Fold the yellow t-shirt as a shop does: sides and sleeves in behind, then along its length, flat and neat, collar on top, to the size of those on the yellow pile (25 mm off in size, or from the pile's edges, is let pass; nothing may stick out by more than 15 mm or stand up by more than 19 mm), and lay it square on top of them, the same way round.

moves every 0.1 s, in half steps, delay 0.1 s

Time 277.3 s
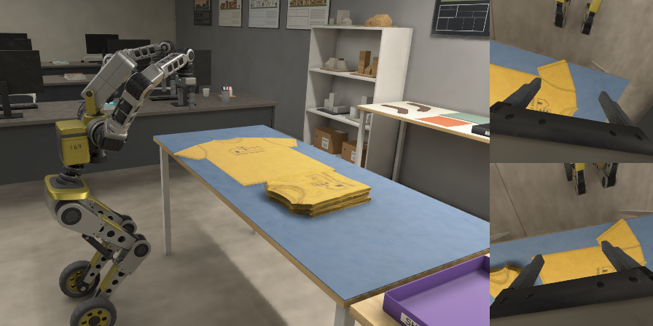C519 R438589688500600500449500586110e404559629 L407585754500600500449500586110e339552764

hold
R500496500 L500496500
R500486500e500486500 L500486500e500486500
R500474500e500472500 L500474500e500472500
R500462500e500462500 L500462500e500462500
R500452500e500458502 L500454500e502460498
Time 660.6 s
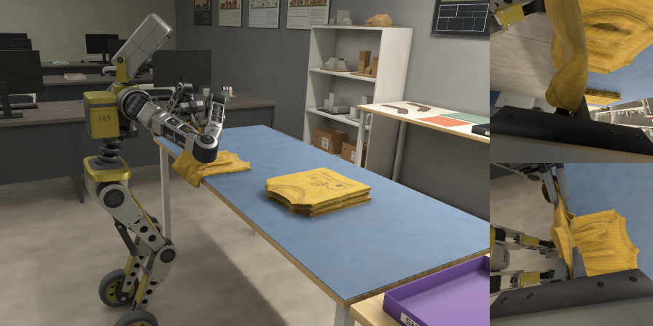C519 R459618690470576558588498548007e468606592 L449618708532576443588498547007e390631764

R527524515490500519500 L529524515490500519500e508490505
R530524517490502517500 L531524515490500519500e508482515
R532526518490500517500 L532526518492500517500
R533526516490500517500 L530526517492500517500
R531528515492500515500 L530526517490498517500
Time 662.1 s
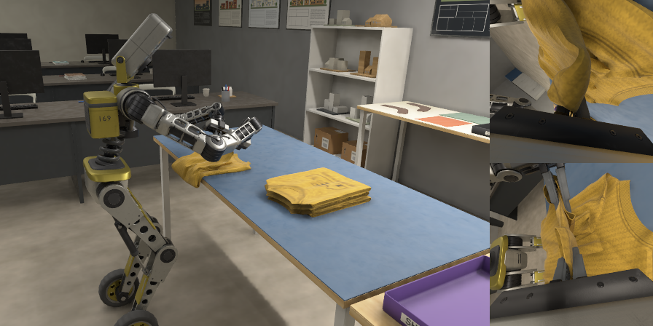C519 R480644701440568542579544543006e473614619 L470644719502568427579543543007e400626761

R513528507 L513528507498500504500
R512524505498502502500 L511524507498500504500
R510522505 L512522505
R510518505498500502500 L510518505500500502500
R508514505 L508516505
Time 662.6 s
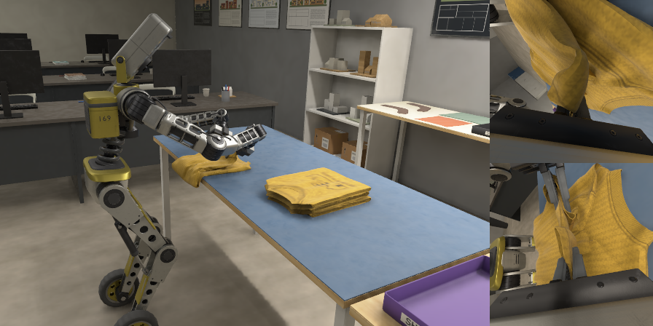C519 R483651703438567541578547541006e473614624 L474651721499566425577548541007e403625759

R506508503500500502500
L502502500
hold
hold
hold
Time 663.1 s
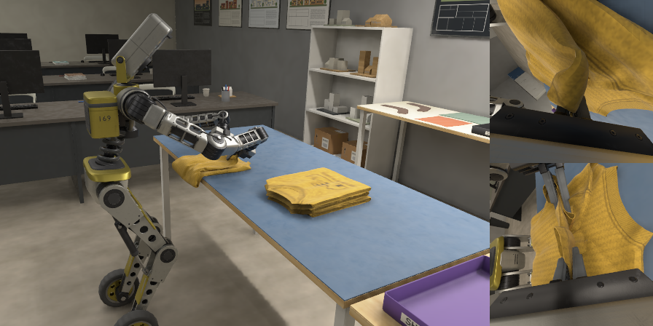C519 R484653704437566540577549541006e473614627 L475653722499566425577548541007e404624758

hold
R498500500
L498500500
hold
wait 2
R502498500500500500512 L502496502500500502511
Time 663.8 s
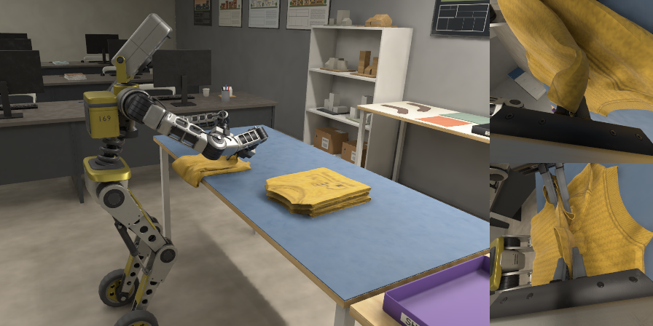C519 R484653704437566540577549541006e472615626 L474653722499566425577548541007e403624758

R504494502500500500524 L504494502500500502523
R506492505 L508492503500500500500
R510494505 L510494503
R513496507 L513496505500500498500
R517500510500500498500 L519500510
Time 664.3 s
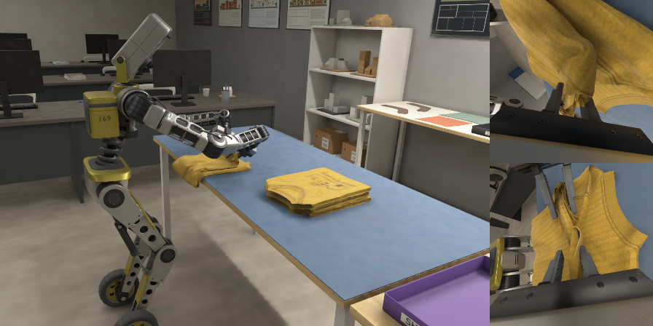C519 R486652705437566541577549541030e473613628 L476651723499566425577548541030e405622758

R523502512502500496500 L523502512502500498500
R525502513502500496500 L525502513502500496500
R527502513502500496500 L529502515503500494500
R529502515503500494500 L530502519503498494497
R532504518503500490500 L530504521505500490500
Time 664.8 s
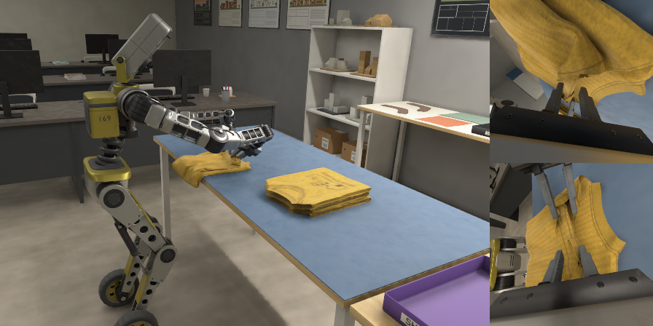C519 R493652708439567542578546542030e474610635 L483652726501567426579545542030e411617757

R532504518505500488497 L530504521507500489500
R533502516507500487500 L530502523507500487500
R531502511508500485497 L526502523509500487497
R529500507506500483500 L517500526511500487500
R528496503502498480494 L513494530516500486495
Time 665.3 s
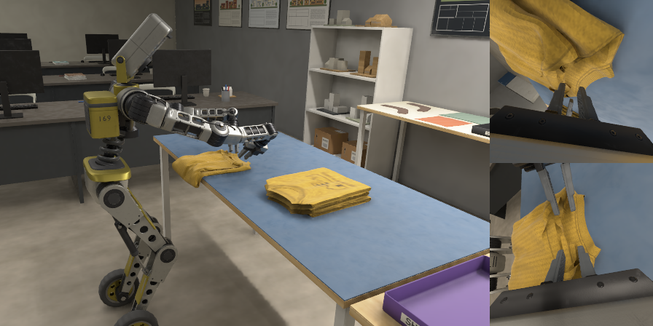C519 R501652712447571546583533545025e474606642 L490653732508572431583533544024e415610755

R526490499502498478500 L507490533516502486500
R525488495502498478495 L503490532515502488495
R521490492502500478500 L499490530515502488500
R515488492502500478496 L495490526517502488496
R509492489500498480500 L492490521517500488500
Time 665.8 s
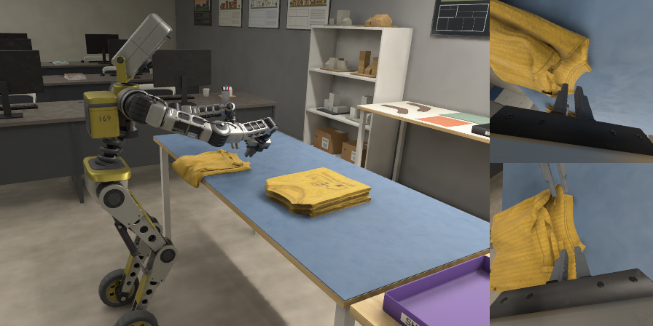C519 R508650711462580547587515547010e476604637 L491650741517580442587516547010e412611761

R505494490500500480500 L490492515515500488500e472522517
R501494490500500480500 L489496513515500488500
R499494488502500482497 L487494511515500490497
R497494490502500484500 L487494509515500490500
R495496489500500484495 L487496505513500491495
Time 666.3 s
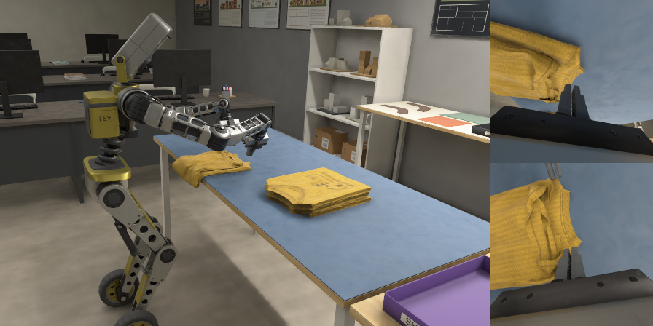C519 R508648708477585547588498547004e476605627 L488648745526585455588498548004e404616766

R493498489499500486500 L486498502511500493500
R493498489501500488500 L486498502511500493500
R493498491501500490500 L488498501509500493500
R493498493501500492500 L488498499507500495500
R494498495
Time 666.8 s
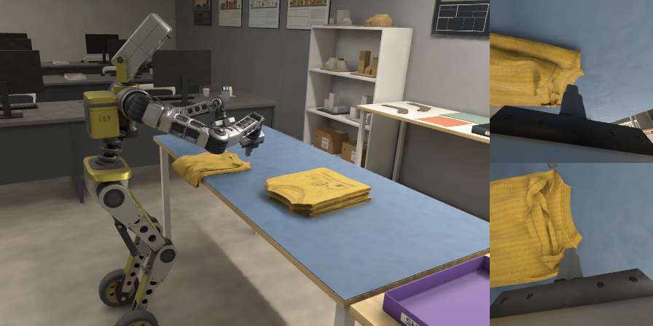C519 R507647705487587547587487547000e476606619 L485647745533587464587487547000e398619770

hold
R500500500
hold
hold
R498504496498500500500 L496502502
R499508492 L492508503500500502500
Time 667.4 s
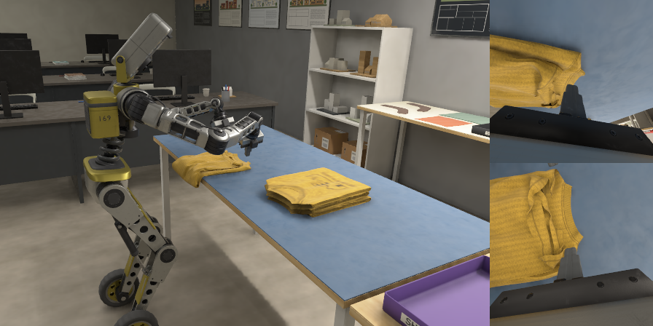C519 R506647705488587547587486547000e476606617 L484647745533587465587486547000e397619770

R497512488498500502500 L489512505500500504500
R498514486496500502500 L487514505502500504500
R498516486496500502500 L485518504502500504500
R498518486496500502500 L485520504500500504500
R498522486496500502500 L488522503499500506500
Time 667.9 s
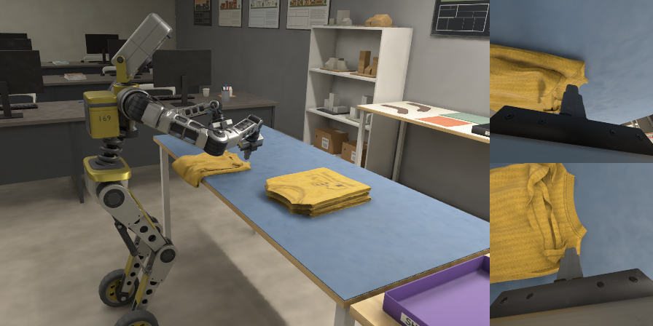C519 R505651701487589545587489547000e475607615 L481651747530589465587489547000e395620771

R497524488496500504500 L490522501
R497524492 L494524501502500504500
R496524496498500502500 L496524502
R498522496 L496522500500500502500
R498520498 L496520502498500502500
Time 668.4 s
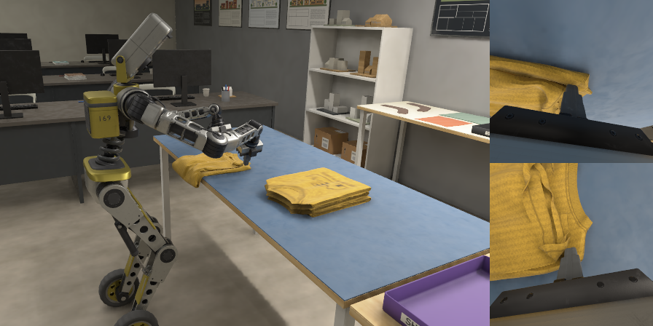C519 R505657699485590542588492547000e474609615 L479657747527590465588492547000e394622771

R498518500500500502500 L498518502
R500514500 L500514500
R502508500 L502508500
R504504502 L504502500
R508502503 L508500503
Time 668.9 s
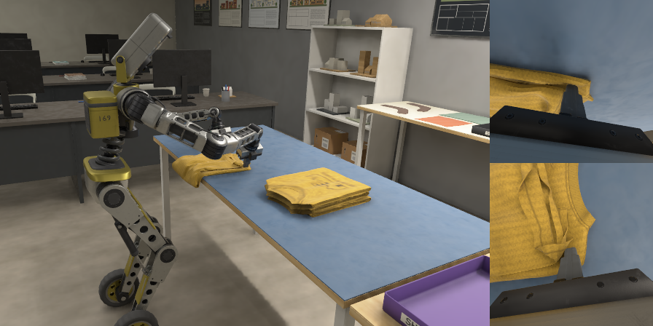C519 R505661699485589542588493547000e474610615 L479661747526590464588493547000e393623770

R512502505 L510502505
R513502507 L511502507
R513502507 L513500507
R515502508 L515500508
R515502508 L515502508
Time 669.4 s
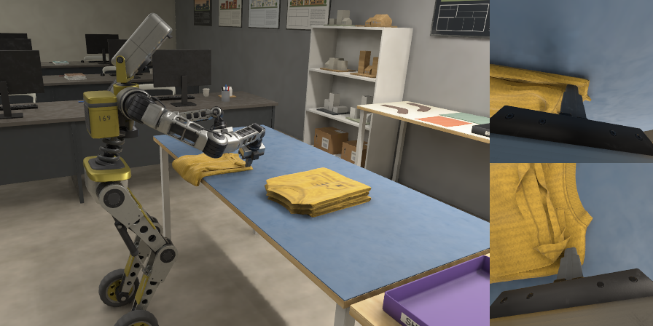C519 R507661700484589542588493548000e474610618 L481661749526590464588493547000e395622769

R515502508 L515502508
R513502507 L513500507
R512502505 L511500507
R510502505 L510502505
L506502503
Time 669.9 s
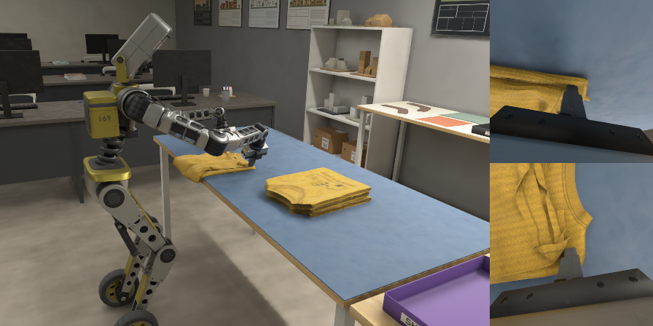C519 R511661702484589542588493547000e475609622 L485661751526590464588493547000e398620768

hold
R502502500
hold
L500500500
R500494500 L500492500
R498486500498500500500 L498482498502500502500
R498478498 L497472494
